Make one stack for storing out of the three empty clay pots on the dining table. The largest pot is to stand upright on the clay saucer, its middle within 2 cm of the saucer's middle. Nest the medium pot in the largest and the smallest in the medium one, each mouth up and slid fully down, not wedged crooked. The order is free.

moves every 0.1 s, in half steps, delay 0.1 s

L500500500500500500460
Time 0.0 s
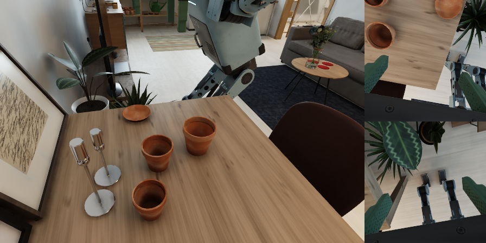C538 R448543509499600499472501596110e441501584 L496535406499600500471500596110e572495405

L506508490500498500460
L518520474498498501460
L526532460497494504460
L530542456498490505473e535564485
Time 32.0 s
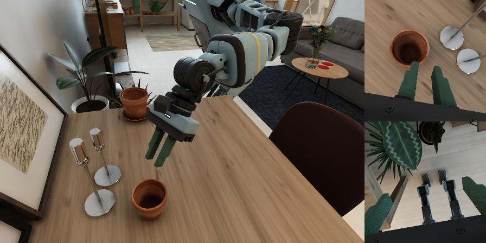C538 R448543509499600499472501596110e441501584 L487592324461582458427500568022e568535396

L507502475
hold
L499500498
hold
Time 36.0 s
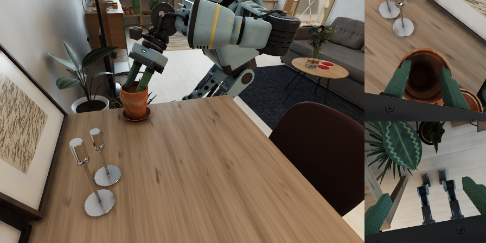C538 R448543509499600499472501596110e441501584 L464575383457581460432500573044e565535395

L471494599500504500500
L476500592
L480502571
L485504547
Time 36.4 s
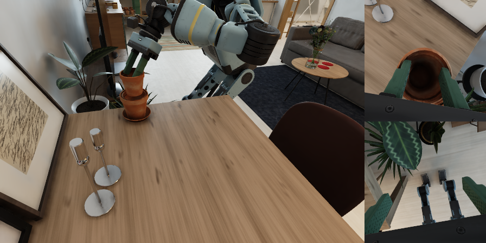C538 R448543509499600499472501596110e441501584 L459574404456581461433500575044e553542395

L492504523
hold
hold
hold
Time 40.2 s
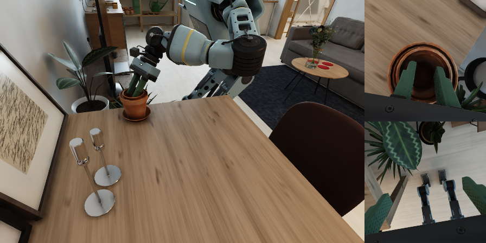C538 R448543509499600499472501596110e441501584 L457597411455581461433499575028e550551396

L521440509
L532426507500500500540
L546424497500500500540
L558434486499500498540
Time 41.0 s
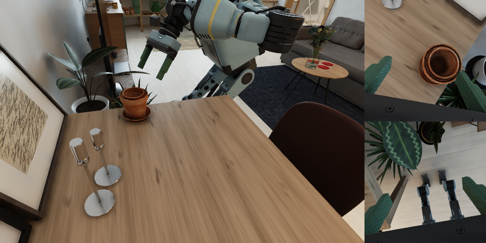C538 R448543509499600499472501596110e441501584 L475572408455581462434499575107e568533395

L517490493
hold
hold
hold
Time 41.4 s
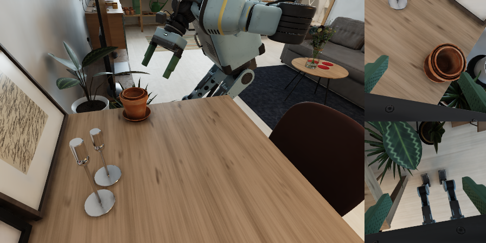C538 R448543509499600499472501596110e441501584 L478571407455581462434499575109e574528397

hold
hold
hold
hold
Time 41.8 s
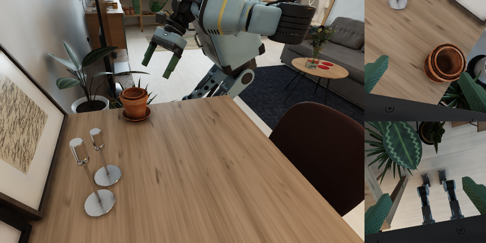C538 R448543509499600499472501596110e441501584 L478571407456581462434499575109e574528397

hold
hold
hold
hold
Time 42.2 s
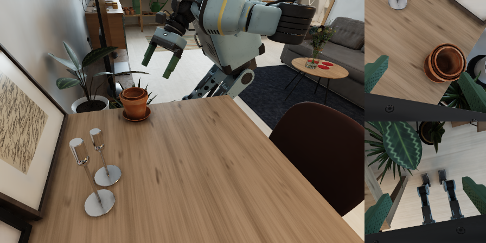C538 R448543509499600499472501596110e441501584 L478571407456581462434499575109e574528397

done
